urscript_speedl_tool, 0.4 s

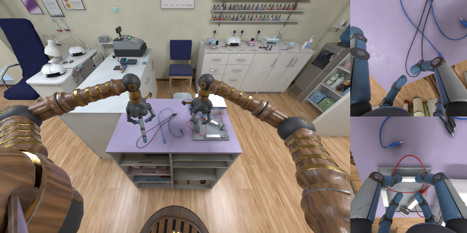R 160 617 563, 0 100 0, 70 0 71, 56, tips 0 -38 179, 38 0 179, 0 38 179, -38 0 179. L -200 580 502, -1 100 3, 96 0 27, 20, tips 0 20 163, 140 0 163, 0 -20 163, -144 0 159. Base. Camera 702, 0 72 69, 100 0 0

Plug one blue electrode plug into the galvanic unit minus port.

speedl(in_tool([0.000, -0.003, 0.034, 0.00, 0.00, 0.00]), a=5) # right
rq_move(181) # right
set_thumb([0.000, 0.000, 0.000]) # right
set_index([0.000, 0.000, 0.000]) # right
set_middle([0.000, 0.000, 0.000]) # right
set_ring([0.000, 0.000, 0.000]) # right
speedl(in_tool([0.000, 0.000, 0.000, 0.00, 0.00, 0.00]), a=5) # left
rq_move(229) # left
set_thumb([0.000, 0.000, 0.000]) # left
set_index([0.000, 0.000, 0.000]) # left
set_middle([0.000, 0.000, 0.000]) # left
set_ring([0.000, 0.000, 0.000]) # left
set_base([0.000, 0.000, 0.000])
